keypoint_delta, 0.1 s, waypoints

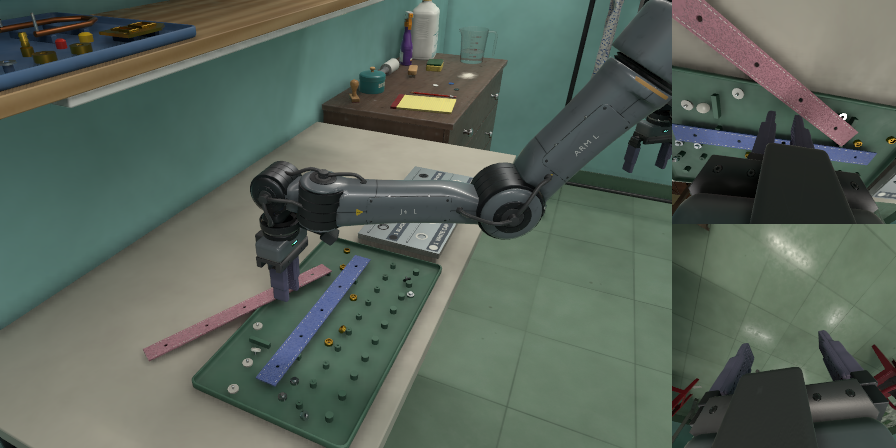R 840 581 1253, 0 100 0, 97 0 23, 94. L -95 578 723, 1 100 0, 45 -1 89, 24. Base. Camera 627, 0 52 85, 100 1 0

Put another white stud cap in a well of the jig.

R500500500 L470502465498500498498500498 B500500500
